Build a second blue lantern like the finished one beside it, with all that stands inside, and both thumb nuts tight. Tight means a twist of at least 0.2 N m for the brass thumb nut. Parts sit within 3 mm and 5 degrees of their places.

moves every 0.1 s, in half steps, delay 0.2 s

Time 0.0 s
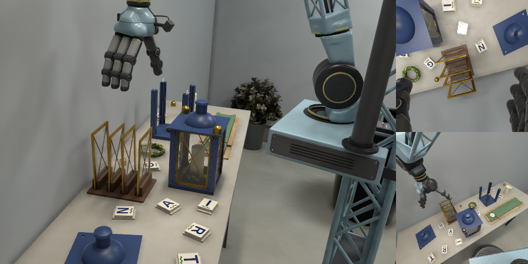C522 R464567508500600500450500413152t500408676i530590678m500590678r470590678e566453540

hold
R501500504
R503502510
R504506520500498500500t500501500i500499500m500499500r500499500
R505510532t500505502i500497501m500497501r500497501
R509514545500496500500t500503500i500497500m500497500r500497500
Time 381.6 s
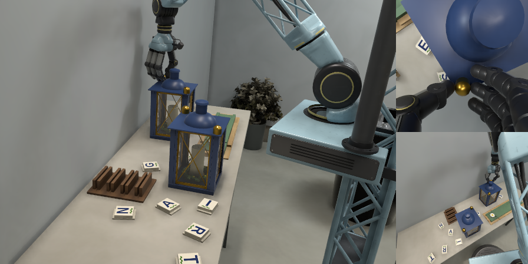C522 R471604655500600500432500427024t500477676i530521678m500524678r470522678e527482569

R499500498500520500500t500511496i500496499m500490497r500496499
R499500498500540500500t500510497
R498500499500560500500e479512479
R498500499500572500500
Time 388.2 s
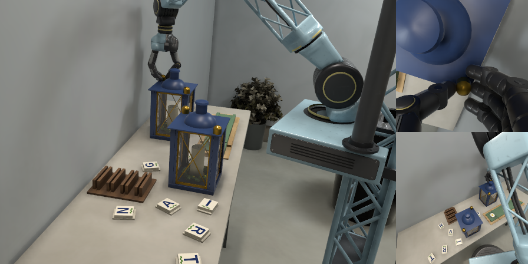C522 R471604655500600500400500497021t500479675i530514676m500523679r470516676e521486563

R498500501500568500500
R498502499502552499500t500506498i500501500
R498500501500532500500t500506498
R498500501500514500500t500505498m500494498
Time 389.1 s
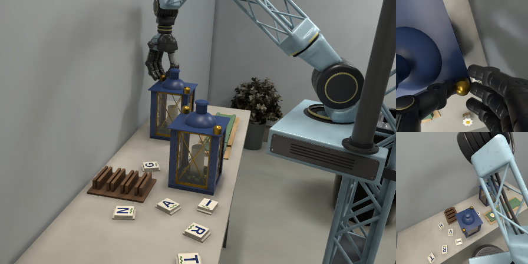C522 R471604655500600500417500556023t500476675i530516677m500522679r470518677e515491558

Rt500499500i500501500m500501500r500501500
Rt500499500m500501500
Rt500499500i500502500m500501499r500502500
Rt500499500i500502500m500502500r500502500
Rt500495500i500506500m500505500r500505500
Rt500494500i500508501r500506501
Rr500506501
Rt500498500i500505501
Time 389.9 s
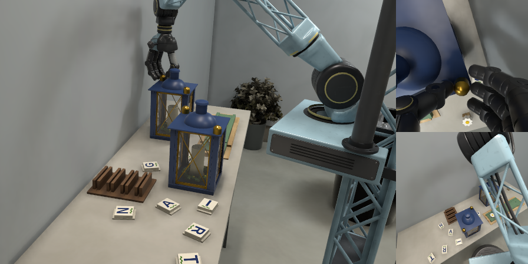C522 R470604655500600500417500556027t500474676i530519677m500524678r470521677e515491558

hold
hold
R500500500500478500500i500501500r500501500
R500500500500452500500e512490511
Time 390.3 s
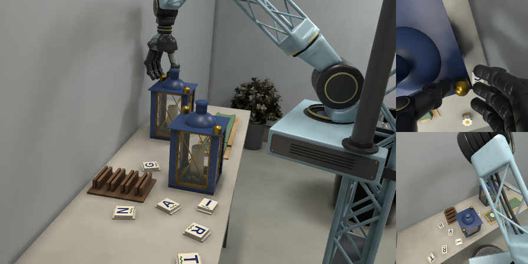C522 R470604655500600500417500556035t500470676i530526678m500528678r470527678e515491558

R502498501500430500500
R500500500500414500500
R500500500500408500500e526480526
R500500500500408500500
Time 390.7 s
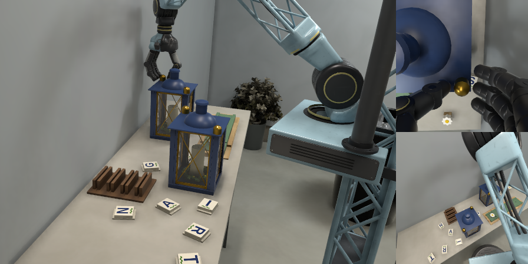C522 R470604655500600500402500519035t500470676i530527678m500528678r470527678e518489560

R500500500500408500500
R502498501500412500500e524484524
R502498501500432500500
R499500496500454500500
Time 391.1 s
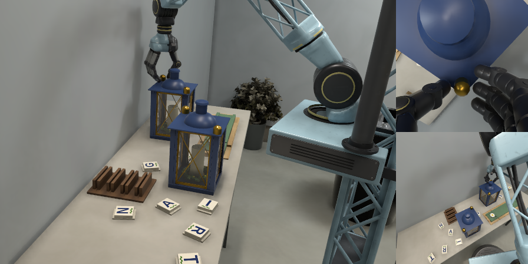C522 R470604655500600500412500452035t500470676i530527678m500528678r470527678e524484566

R500498500500478500500
hold
R500500500500500500500
hold
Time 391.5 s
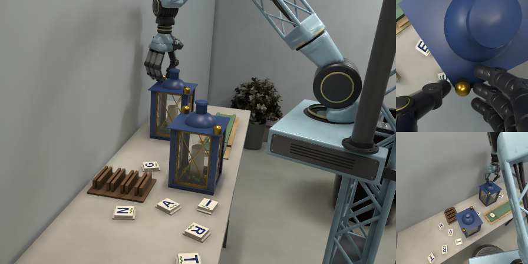C522 R471604655500600500430500429035t500470676i530527678m500528678r470527678e527482569

Rt500501500i500499500m500497499r500499500
Rt500505500i500496500m500494499r500495500
Rm500494500
Ri500496500r500495500
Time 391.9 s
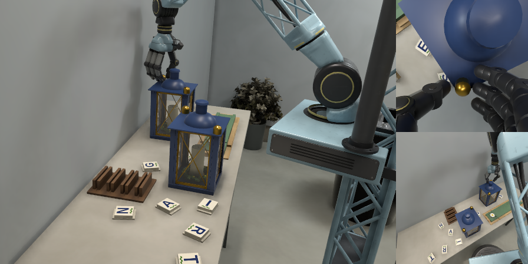C522 R471604655500600500430500429033t500470676i530527678m500527678r470527678e527482569

Rt500504500i500496500m500501500r500496500
Rt500502500i500499500m500499500r500499500
Rt500509497i500497499m500495498r500496499
Rt500515494i500494498m500490497r500493497
R500500500500502500500t500515494
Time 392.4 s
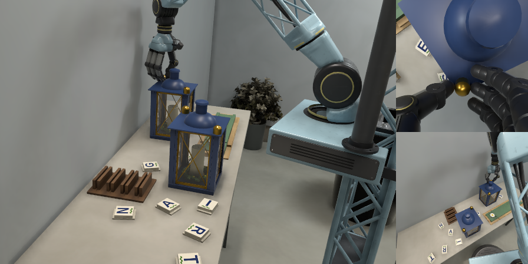C522 R471604655500600500430500429025t500476676i530522678m500524678r470521678e527482569

R500500500500514500500t500514495i500493498m500488497r500493498
R498498499500528500500t500512496i500496499r500497500
R498498499500548500500
R498500499500566500500t500510497e477514478
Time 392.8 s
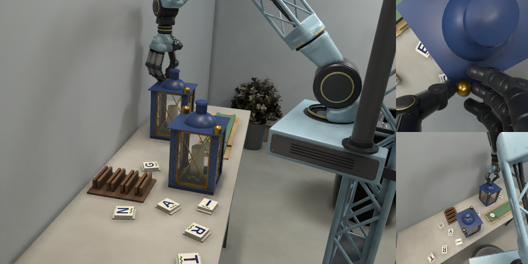C522 R471604655500600500425500434021t500480674i530515676m500524678r470514675e526482569

R498500499500574500500t500508498i500501501m500490498r500501501
R498500499500576500500t500506498i500502501m500491498r500502501
R498500501500576500500t500505498i500503501m500493498r500503501e474518476
R498500501500576500500t500504499i500504501m500494498r500503501
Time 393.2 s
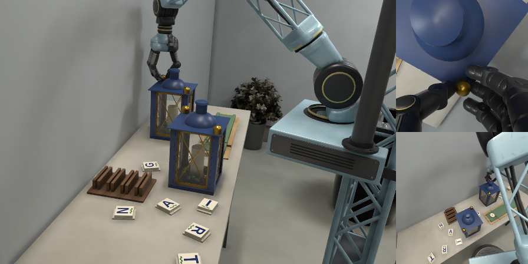C522 R471604655500600500403500476021t500479675i530514676m500523679r470514676e523485565

R498502501500576500500t500502499i500504501r500504501
R500500500500574500500m500495499
R498500501500560500500e477520480
R498502499500542500500t500504499
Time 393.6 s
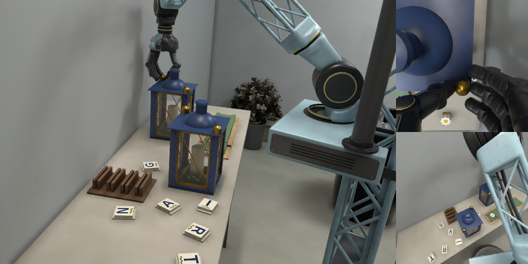C522 R471604655500600500405500532022t500477675i530518677m500522678r470517677e518488561

R498502499500522500500t500506498i500499500m500495498r500499499
R500500500500508500500t500507498
hold
Rt500507498i500499500r500499500
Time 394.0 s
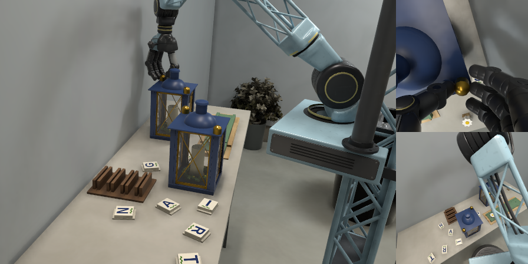C522 R471604655500600500417500556021t500477676i530519677m500521678r470518677e515491558

Rt500505498m500496499
Rt500502500m500498500
Rt500499500i500501500m500501500r500501500
Rt500499500
Rt500499500i500502500m500501500r500502500
Rt500499500i500502500m500501500r500502500
Rt500497500i500504500m500503500r500504500
Rt500494500i500507501m500505500r500507501
Rr500507501
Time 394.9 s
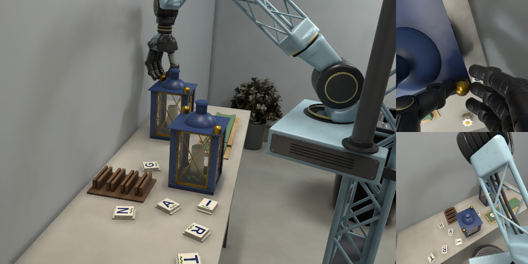C522 R470604655500600500417500556024t500475676i530519677m500523678r470518677e515491558

Rt500497500i500505501r500506501
hold
hold
Ri500501500
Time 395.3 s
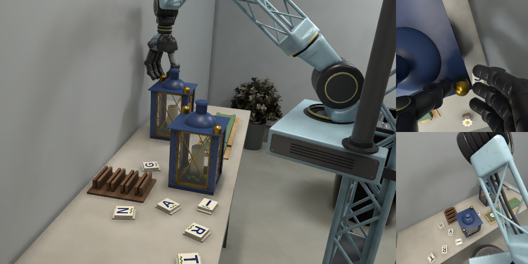C522 R470604655500600500417500556034t500470676i530525678m500527678r470525677e515491558

Ri500501500
hold
Rr500501501
hold
R500500500500496500500r500501500
R500500500500478500500
R501500502500454500500
R501500502500430500500
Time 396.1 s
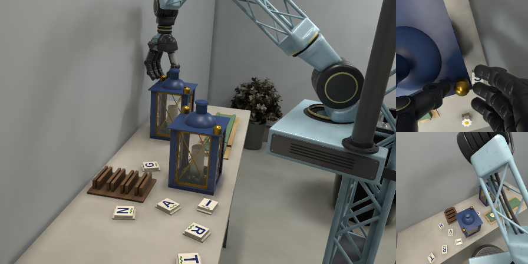C522 R470604655500600500415500553034t500470676i530527678m500528678r470527678e515491558

R500500500500414500500e525480520
R502500499500410500500
R499500498500408500500
R500500500500408500500e526482524
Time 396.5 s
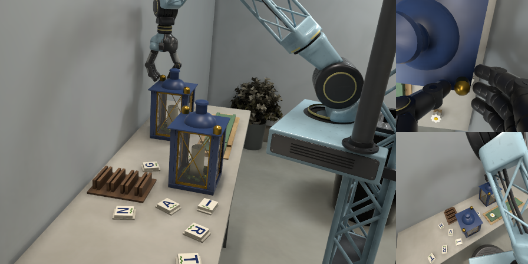C522 R470604655500600500400500502034t500470676i530527678m500528678r470528678e519487562

R501500502500412500500
R500500500500432500500
R502498499500454500500
R502498499500476500500
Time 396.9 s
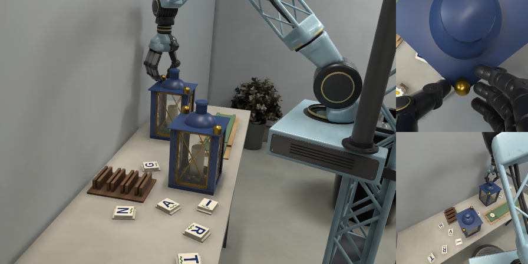C522 R470604655500600500420500440036t500470676i530527678m500529679r470528678e525483567

hold
hold
hold
Rt500502500i500498500m500498500r500499500
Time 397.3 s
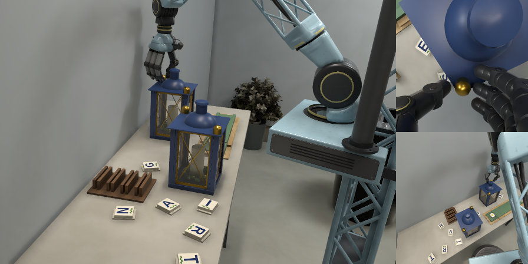C522 R470604655500600500430500428035t500470676i530527678m500528678r470528678e527482569

Rt500505500i500495500m500494500r500495500
hold
Rt500505500i500495500m500494500
Rt500501500i500499500m500499500r500499500
Rt500505498i500498499m500497498r500498499
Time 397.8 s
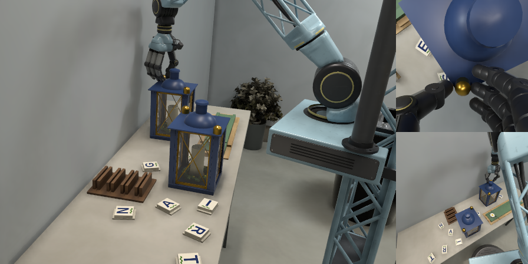C522 R470604655500600500430500429026t500474676i530523678m500524679r470524678e527482569

Rt500510496i500496498m500494497r500496498
Rm500494498
R500500500500502500500t500510497i500496499m500493498r500496499
R500500500500514500500t500509497m500492498
R500500500500530500500t500510496i500496499m500490497r500496499e488506487
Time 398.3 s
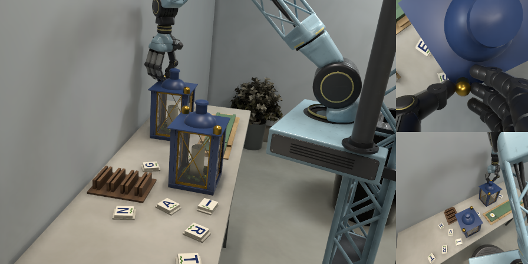C522 R471604655500600500430500429022t500478674i530519676m500523678r470520676e527482569

R498500499500550500500r500497500
R498500499500566500500t500510497m500489497
R498500501500574500500t500512496i500498500m500489497r500498500e477516478
R498500499500574500500
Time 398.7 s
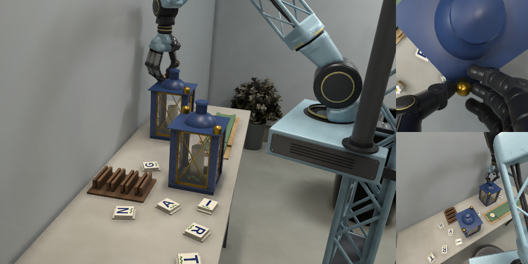C522 R471604655500600500416500446021t500479674i530516676m500523678r470517676e525483567

R498500499502574499500t500511496
R498500501500576500500t500509497i500500501e474520476
R498500501500576500500t500508498i500501501m500491498r500501501
R496500501500572500500t500507498i500502501m500492498r500502501
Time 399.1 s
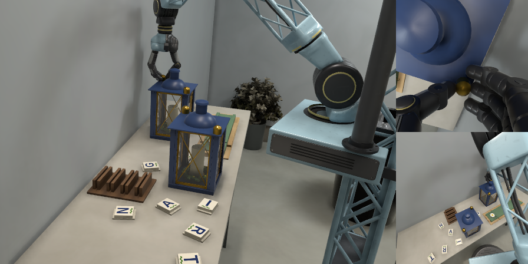C522 R471604655500600500400500497021t500479675i530514676m500523678r470515676e520486563

R498500501500560500500t500506498i500502500m500493498
R499500502500544500500t500505498i500503500m500494498r500502500
R498500501500524500500t500504499i500503501m500495499r500503501
Rt500504499
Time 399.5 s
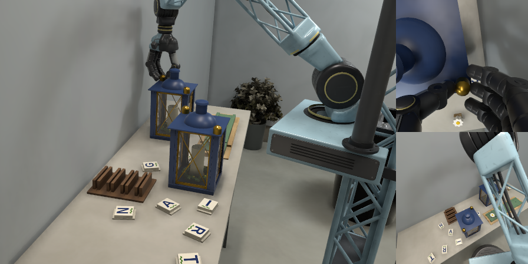C522 R471604655500600500412500547021t500478675i530515677m500522678r470516677e516490559

Rt500505498
Rm500494498
Rt500504499m500496499
Rt500501500m500499500
Rt500499500m500501500
Ri500501500r500501500
Rt500499500i500502500m500501500
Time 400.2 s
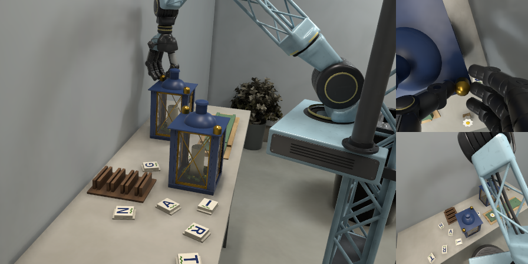C522 R471604655500600500417500556023t500476676i530518677m500523679r470519677e515490558

Rt500499500m500502500r500502500
Rt500497500i500504500m500504500r500504500
Rt500494500i500507500m500505500r500507500
Rt500494500
Rt500497500m500502500
Ri500503501
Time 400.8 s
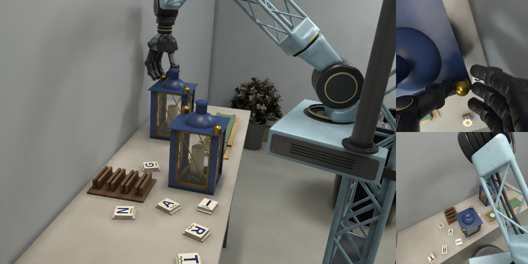C522 R470604655500600500417500556030t500473676i530522678m500526679r470523678e515491558

Rr500501501
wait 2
R500500500500476500500e501500502
R500500500500452500500
R500500500500430500500
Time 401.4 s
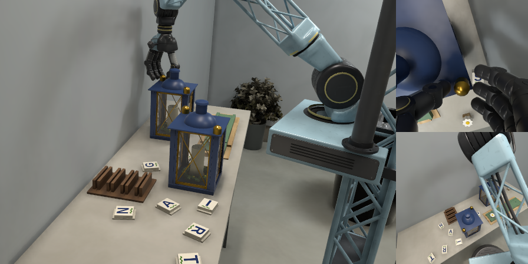C522 R470604655500600500417500556035t500470676i530528678m500528679r470527678e515491558

R501500502500416500500
R501500502500408500500e526480524
R500500500500408500500
R499500498500408500500
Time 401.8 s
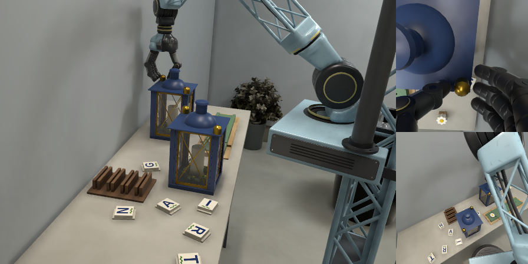C522 R471604655500600500401500511035t500470676i530528678m500528679r470527678e519487562

R502500501500412500500e526482524
R502500501500430500500
R499500498500454500500
R500498500500478500500
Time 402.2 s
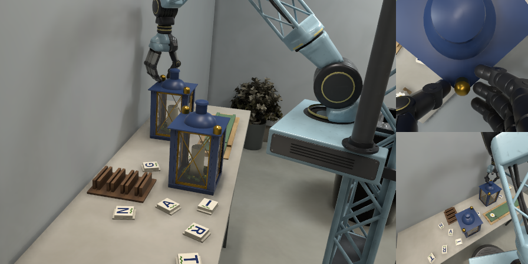C522 R471604655500600500416500446035t500470676i530528678m500528679r470527678e525483567

hold
hold
hold
Rt500503500i500496500m500496500r500495500
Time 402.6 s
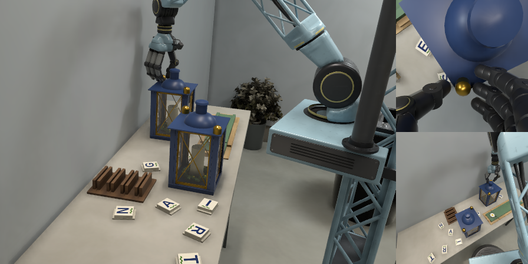C522 R471604655500600500430500429035t500470676i530528678m500528678r470527678e527482569

Rt500505500i500494500m500494500r500494500
Rr500494500
Rt500505500i500495499m500495499
Rt500501499i500498499m500498499r500498499
Rt500506497i500496498m500495498r500496498
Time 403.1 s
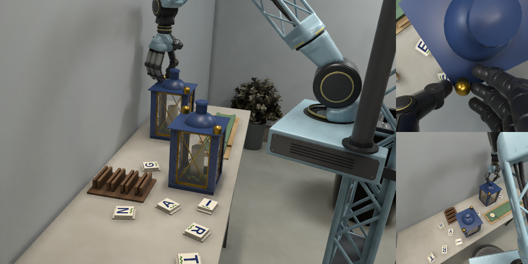C522 R470604655500600500430500429027t500474676i530523678m500524679r470522679e527482569

Rt500509497i500496499m500494498r500495498
Rt500506498i500498499m500495498r500497499
R500500500500506500500t500506498i500498499m500494498r500498499
R500500500500520500500
R500500500500538500500t500506498i500498500m500492498r500498500
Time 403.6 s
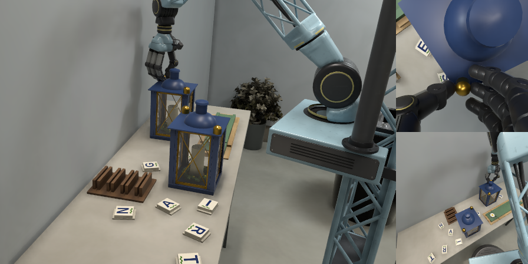C522 R471604655500600500430500429022t500478674i530518677m500523678r470517677e527482569

R500500500500558500500e481512478
R499500498500572500500t500507498i500498500r500498500
R499502498500576500500t500508498i500498500m500491498
R500500500500574500500t500509497r500498499e476516476
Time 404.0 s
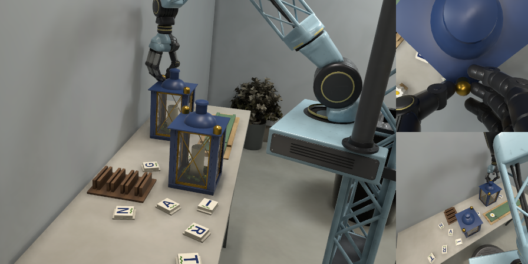C522 R471604655500600500413500451021t500478674i530517676m500523678r470516676e524484567

R500500500502574499500t500510497i500498499m500490497r500497499
R498502499502574499500t500508498i500498500m500490497r500498500
R498500501500574500500t500507498i500499500
R498500501500566500500t500506499i500501501m500492498r500501501e476522482
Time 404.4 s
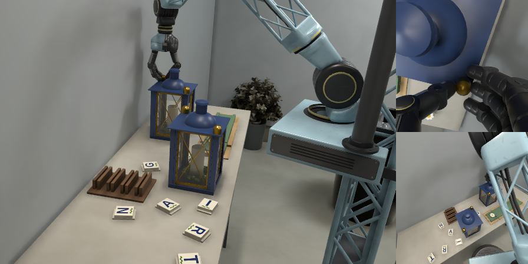C522 R471604655500600500400500505021t500479674i530515676m500523678r470514676e519487562

R498502501500552500500t500505499m500493499r500502501
R498500501500532500500t500504499i500503501m500495499r500503501
R499502502500514500500t500502499i500503501r500503501
R498502501i500503501m500496499r500503501
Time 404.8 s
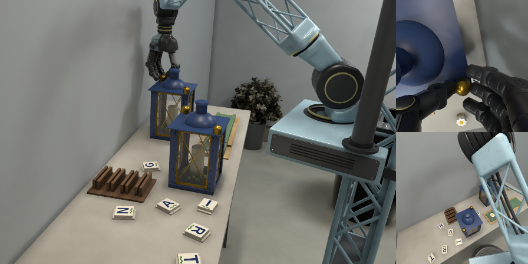C522 R471604655500600500414500551021t500478675i530514677m500522678r470513676e515491558

Rt500501500
Ri500502500m500497499r500502500
Rt500501500i500501500m500499500r500501500
Rt500501500i500499500m500501500r500499500
